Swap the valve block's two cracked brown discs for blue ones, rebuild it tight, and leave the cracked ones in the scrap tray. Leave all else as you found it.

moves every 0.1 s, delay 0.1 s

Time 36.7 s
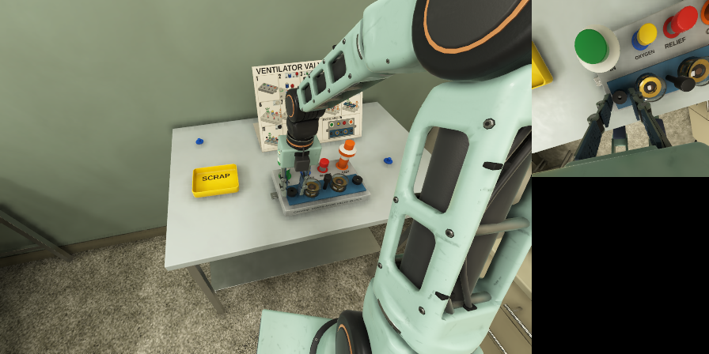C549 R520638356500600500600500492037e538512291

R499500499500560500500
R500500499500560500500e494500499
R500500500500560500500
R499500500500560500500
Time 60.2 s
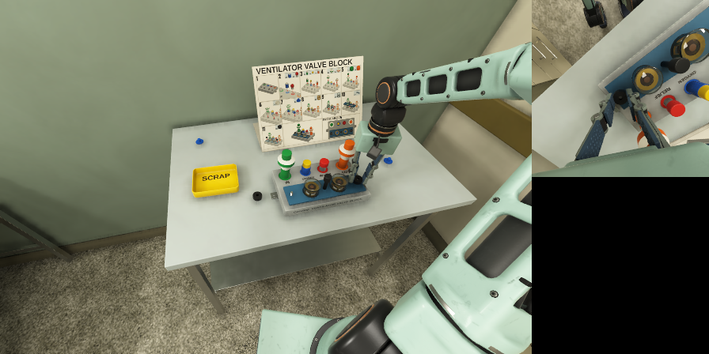C549 R572638368500600500401500510027e583526293

R500500501501499500500
hold
R500500499500504500500
R500500500500524500500
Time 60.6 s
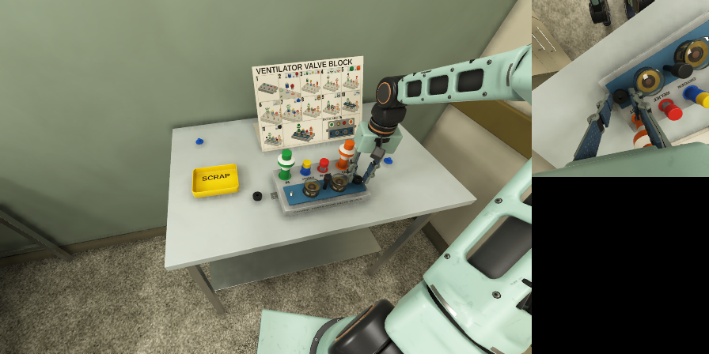C549 R572638369500600500400500508037e583526292

R500500500500546500500
R499500500500556500500
R500500500500557500500
R500500500500557500500
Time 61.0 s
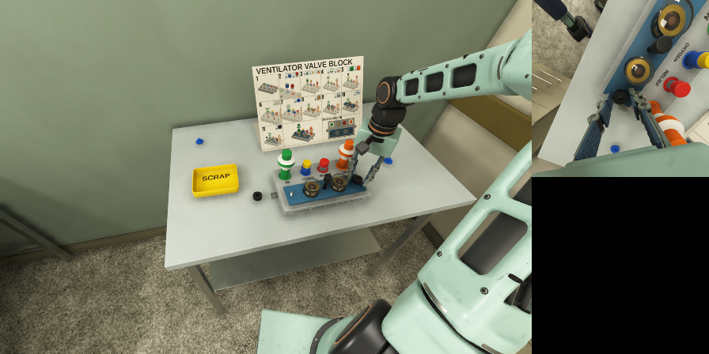C549 R572638369500600500427500568037e576522294

R500500500500558500500
R500500500500558500500
R500500500500558500500
R500500500500558500500
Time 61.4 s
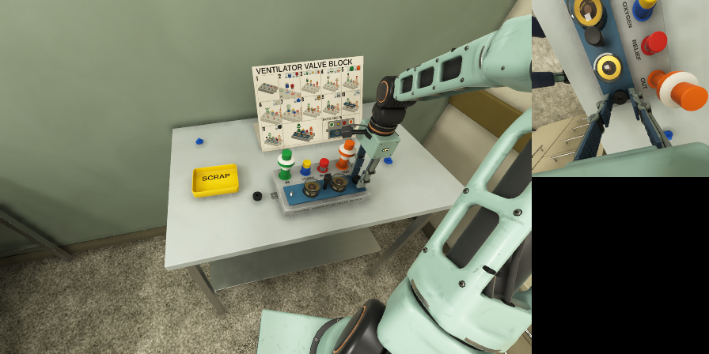C549 R572638369500600500505500600037e568520295

R500500500500558500500
R500500500500558500500
R500500499500557500500
R500500499500558500500
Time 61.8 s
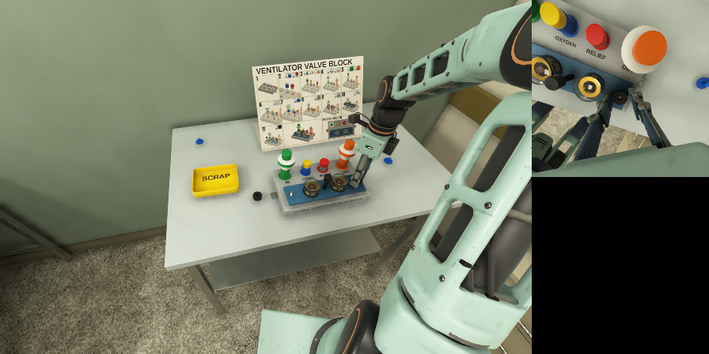C549 R572638369500600501579500561037e562518297

R500500500499558500500
R500500500499558500500
R500500500500558500500
R500500500500557500500e491499502
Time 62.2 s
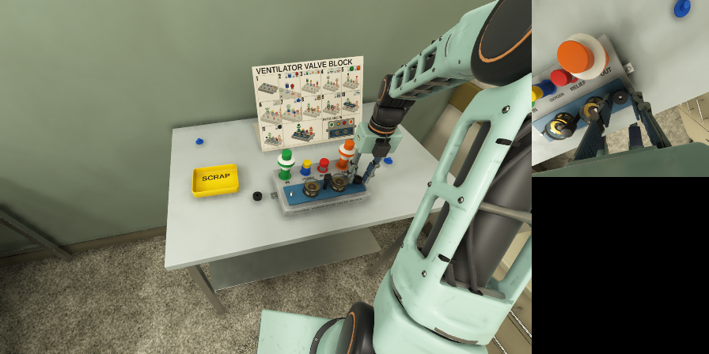C549 R572638369500600500595500469037e556518299

R500500500500558500500
R500500500500558500500
R500500500500558499500
R500500500500558499500
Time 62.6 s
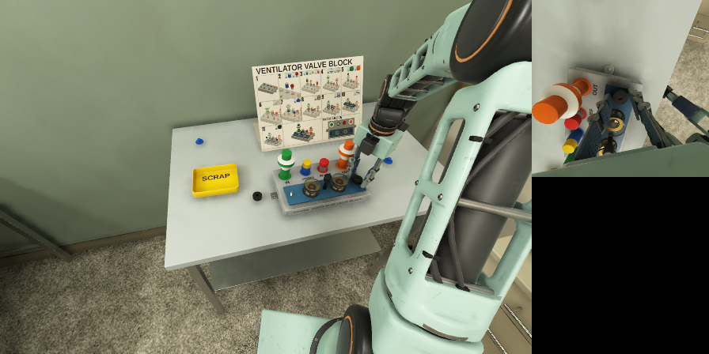C549 R572638369500600500547500412037e551518300

R500500500500558500500
R500500500500558500500
R500500500500558500500
R499500500500557500500
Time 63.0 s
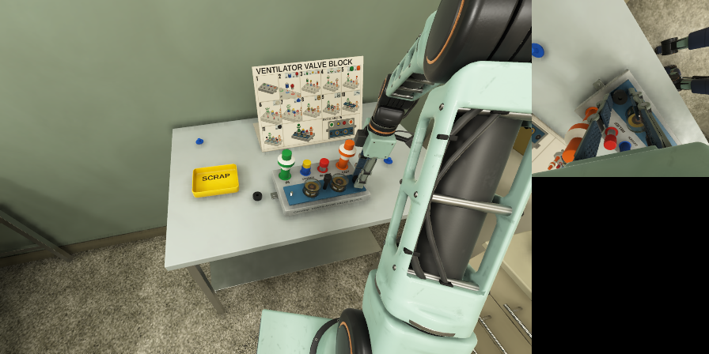C549 R572638369500600500463500407037e545518302

R500500500500558500500
R500500500499557499500
R500500500499558499500
R500500500500558499500e489502504
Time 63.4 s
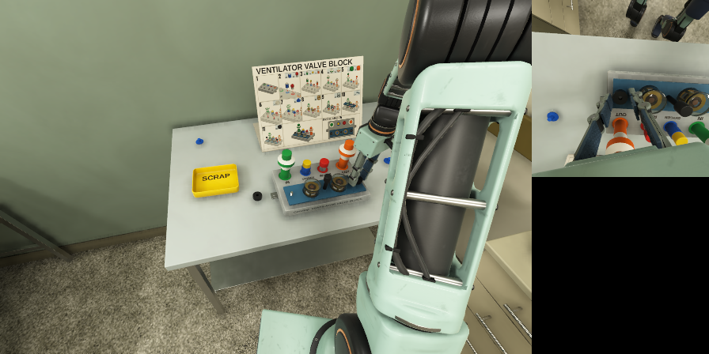C549 R572638369500600500402500478037e539519304

R500501500500554500500
R500501500500538500500
R500500500500518500481e490503503
R500499499500506500500
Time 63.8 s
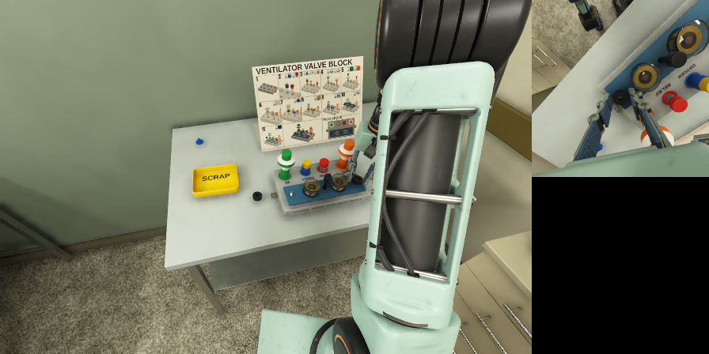C549 R572638369500600500405500533037e535520306

R500500500
hold
hold
hold
